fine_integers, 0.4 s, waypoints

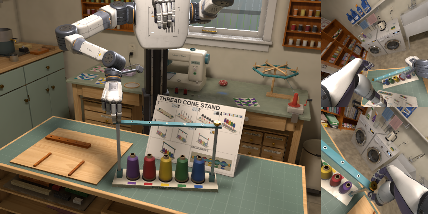R 652 -270 291, -1 -1 -100, 99 -11 0, 31, tips 15 24 124, 24 70 125, 6 70 125, -10 40 66, -22 39 59. L 557 -96 635, 0 0 -100, -100 0 0, 96, tips 15 12 123, 21 -106 124, 4 -106 125, -13 -107 122, -28 -104 102. Base. Camera 1805 -304 840, -90 16 -40, 17 99 2
65236,-26956,29106,23391,20926,-166,3052,1494,2408,12410,2352,6966,12545,595,6954,12536,-1014,4030,6589,-2155,3935,5916,55730,-9640,63518,22210,-22197,11,9600,1508,1198,12309,2108,-10569,12422,399,-10623,12529,-1253,-10686,12156,-2813,-10441,10220,0,0,0

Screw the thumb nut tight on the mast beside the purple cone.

65319,-27033,29242,15976,27049,55,3027,1506,2387,12412,2349,6966,12543,591,6926,12535,-1016,4029,6595,-2131,3938,5926,55736,-9618,63511,22214,-22198,4,9600,1508,1198,12309,2108,-10569,12422,399,-10623,12529,-1252,-10686,12156,-2813,-10441,10220,40,69,3
